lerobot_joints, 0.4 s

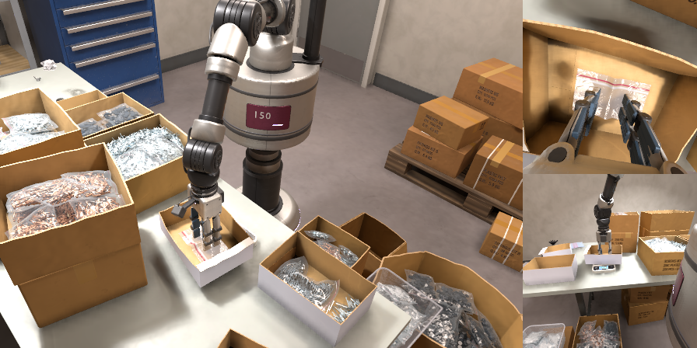R joints 16 72 69 0 39 38, 589 -162 807, 0 0 -100, -81 -59 0, 43. Torso joints 135. Camera 1356 -57 1623, -79 3 -62, 0 100 5
{"j1.pos": 16.1, "j2.pos": 71.6, "j3.pos": 69.4, "j4.pos": 0.0, "j5.pos": 38.9, "j6.pos": 37.7, "grip.pos": 36, "t1.pos": 134.5}

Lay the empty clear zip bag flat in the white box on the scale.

{"j1.pos": 16.1, "j2.pos": 64.3, "j3.pos": 73.6, "j4.pos": -0.1, "j5.pos": 41.9, "j6.pos": 37.8, "grip.pos": 36, "t1.pos": 134.7}
